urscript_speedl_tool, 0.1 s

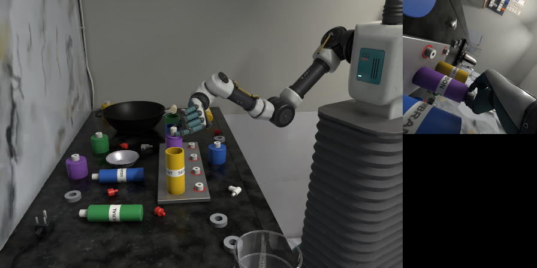R -77 354 895, -77 24 -59, 59 -5 -80, 2, tips 13 36 123, 15 62 125, 7 45 63, -10 43 56, -22 42 51. Base. Camera 503, 0 37 93, 100 0 0

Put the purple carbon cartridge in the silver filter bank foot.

speedl(in_tool([-0.034, 0.001, -0.008, 0.00, 0.00, 0.00]), a=5)
rq_move(254)
set_thumb([0.000, 0.000, 0.000])
set_index([0.000, 0.000, 0.000])
set_middle([0.000, 0.000, 0.000])
set_ring([0.000, 0.000, 0.000])
set_little([0.000, 0.000, 0.000])
set_base([0.000, 0.000, 0.00])
